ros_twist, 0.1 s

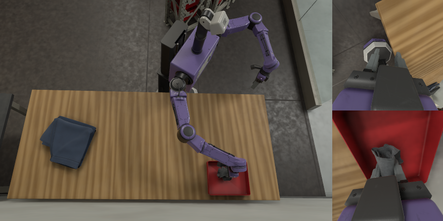R 606 -480 856, 7 -12 -99, 51 -85 13, 34. L 492 164 880, 0 -34 -94, -1 -94 34, 45. Base. Camera 269 -783 2274, -14 30 -94, 85 53 4

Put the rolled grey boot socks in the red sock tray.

right_twist: {linear: {x: 0.005, y: 0.001, z: -0.018}, angular: {x: 0.11, y: 0.08, z: 0.00}}
right_gripper: {position: 0.037}
left_twist: {linear: {x: 0.000, y: 0.000, z: 0.000}, angular: {x: 0.00, y: 0.00, z: 0.00}}
left_gripper: {position: 0.045}
cmd_vel: {linear: {x: 0.000, y: 0.000}, angular: {z: 0.00}}
